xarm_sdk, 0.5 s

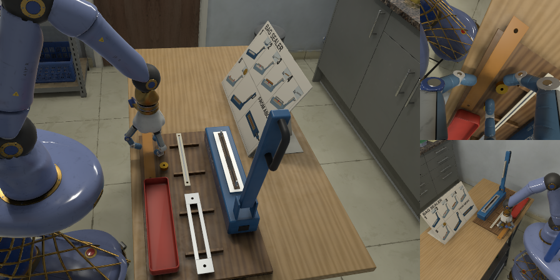R 322 221 43, 0 0 -100, 92 38 0, 51, tips 0 -34 135, 29 17 134, -29 17 134. Base. Camera 619 -518 818, -11 72 -68, 97 21 7
arm.set_servo_cartesian([322.3, 221.0, 42.9, -179.9, 0.0, 112.5])
arm.set_gripper_position(307)
arm.move_thumb(0.0, -33.6, 134.5)
arm.move_index(29.3, 16.6, 134.3)
arm.move_middle(-29.2, 16.7, 134.2)
base.move(0.0, 0.0, 0.0)

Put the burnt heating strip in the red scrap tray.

arm.set_servo_cartesian([364.9, 218.2, 61.9, -179.9, 0.0, 112.6])
arm.set_gripper_position(228)
arm.move_thumb(0.0, -28.6, 132.5)
arm.move_index(22.1, 12.3, 132.9)
arm.move_middle(-22.0, 12.4, 132.9)
base.move(0.1, 0.0, 0.0)
